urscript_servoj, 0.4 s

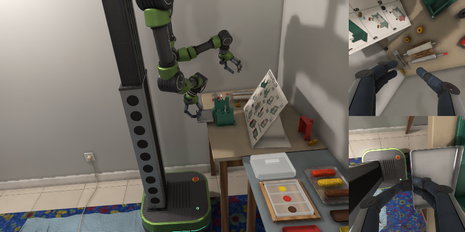R joints -64 -1 75 30 -91 60, 189 96 840, 11 0 -99, 99 1 11, 20, tips 0 -18 144, 12 19 146, -12 19 146. L joints 7 -7 112 -21 -104 -47, 479 292 1030, 50 -7 -86, -65 63 -43, 39, tips 0 29 145, 12 -28 146, -12 -28 146. Torso joints 830. Base. Camera 187 -1307 1659, -8 86 -50, 99 2 -12
servoj([-1.1153, -0.0110, 1.3060, 0.5233, -1.5841, 1.0389]) # right
rq_move(214) # right
set_thumb([0.000, -0.018, 0.144]) # right
set_index([0.012, 0.019, 0.146]) # right
set_middle([-0.012, 0.019, 0.146]) # right
servoj([0.1258, -0.1170, 1.9602, -0.3719, -1.8099, -0.8243]) # left
rq_move(176) # left
set_thumb([0.000, 0.029, 0.145]) # left
set_index([0.012, -0.028, 0.146]) # left
set_middle([-0.012, -0.028, 0.146]) # left
set_torso([0.830])
set_base([0.000, 0.000, 0.0000])

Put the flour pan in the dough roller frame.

servoj([-1.0361, 0.0492, 1.2038, 0.4928, -1.5948, 0.9505]) # right
rq_move(245) # right
set_thumb([0.000, 0.016, 0.125]) # right
set_index([0.012, -0.013, 0.130]) # right
set_middle([-0.012, -0.013, 0.129]) # right
set_base([0.000, 0.000, 0.0003])
